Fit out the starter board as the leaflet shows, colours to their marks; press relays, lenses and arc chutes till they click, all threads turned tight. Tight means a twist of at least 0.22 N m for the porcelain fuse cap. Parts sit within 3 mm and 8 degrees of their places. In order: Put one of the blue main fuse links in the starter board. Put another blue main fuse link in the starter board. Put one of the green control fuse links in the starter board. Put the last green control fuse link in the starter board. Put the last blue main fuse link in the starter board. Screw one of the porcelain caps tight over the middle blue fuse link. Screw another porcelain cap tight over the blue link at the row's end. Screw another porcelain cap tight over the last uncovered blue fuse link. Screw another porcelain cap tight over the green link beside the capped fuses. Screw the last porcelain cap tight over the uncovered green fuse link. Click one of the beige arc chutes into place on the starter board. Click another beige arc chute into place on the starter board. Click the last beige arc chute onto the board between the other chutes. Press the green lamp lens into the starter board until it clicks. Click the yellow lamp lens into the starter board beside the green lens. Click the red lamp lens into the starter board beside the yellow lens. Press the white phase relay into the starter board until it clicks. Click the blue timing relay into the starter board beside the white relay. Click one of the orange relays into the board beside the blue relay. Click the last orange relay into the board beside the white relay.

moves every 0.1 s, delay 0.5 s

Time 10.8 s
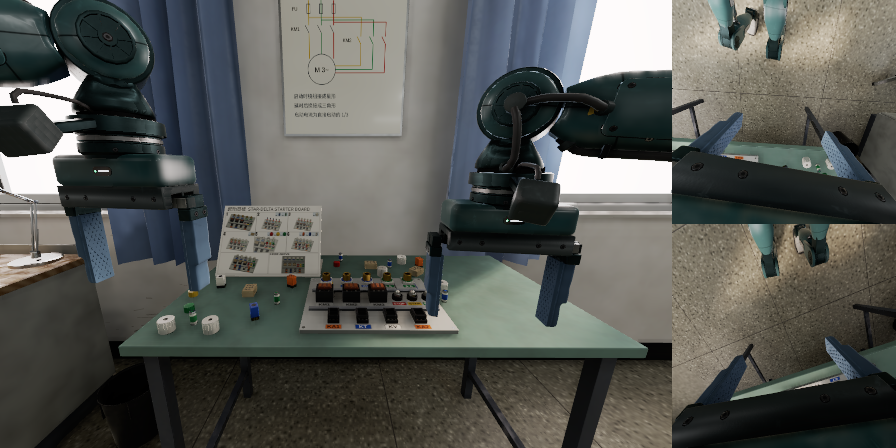C513 R543545314500600500401500516110e598503265 L449533313500600499401500516110e397494261 E509513

hold
R500498500 L500498500
R500494500e500494500 L500494500e500494500
R500487500e500487500 L500487500e500487500
R500481500e500481500 L500481500e500481500
R500477500e499479500 L500477500e501479500
R500475500e499478500 L500475500e501478500
R500476500e499478500 L500476500e501478500
R500477500e500478500 L500477500e500478500
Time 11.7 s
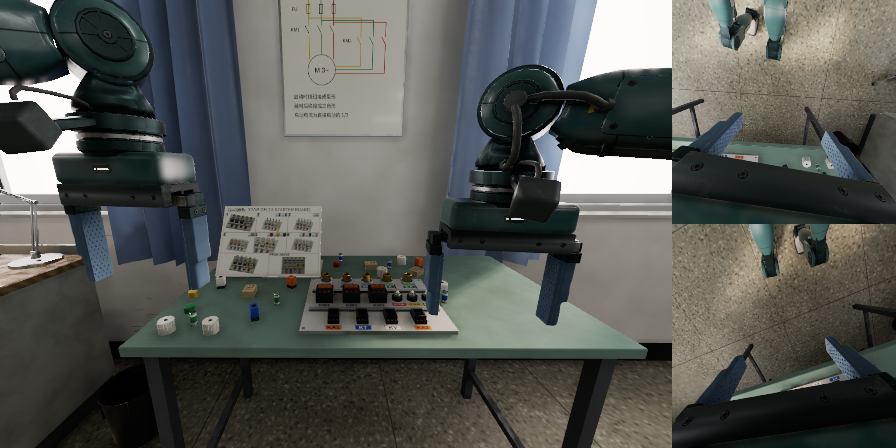C513 R543544314500600500401500516110e598504265 L449533313500600499401500516110e398495261 E509513

R500478500e500478500 L500479500e500478500
R500479500e500478500 L500479500e500478500
R500479500e500478500 L500478500e500478500
R500478500e500478500 L500478500e500478500
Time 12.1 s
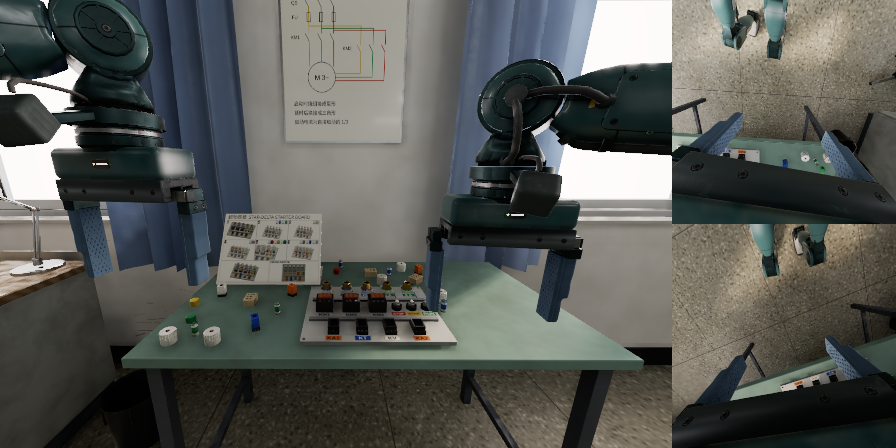C513 R543543314500600500401500516110e598504265 L449532313500600499401500516110e398495261 E509513

R500478500e500478500 L500478500e500478500
R500479500e500479500 L500479500e500478500
R500479500e500479500 L500478500e500478500
R500478500e500478500 L500478500e500478500
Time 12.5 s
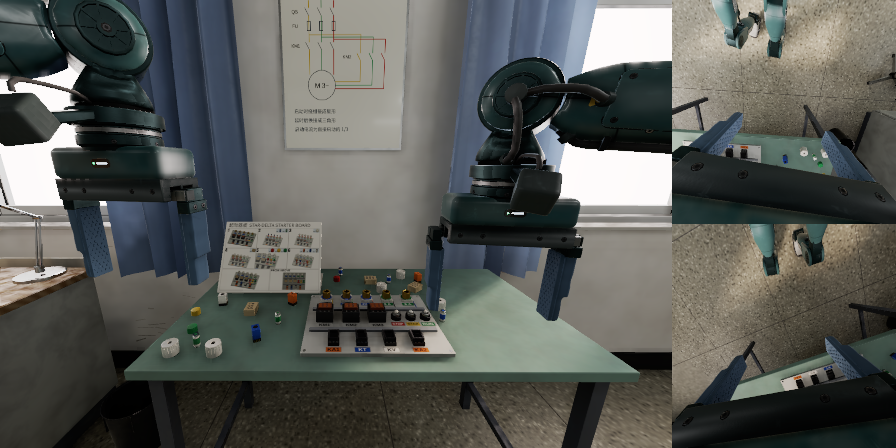C513 R543543314500600500401500516110e598504265 L449532313500600499401500516110e398495261 E509513

R500478500e500478500 L500478500e500478500
R500479500e500478500 L500479500e500479500
R500481500e501479500 L500481500e499479500
R500485500e502480500 L500485500e498480501
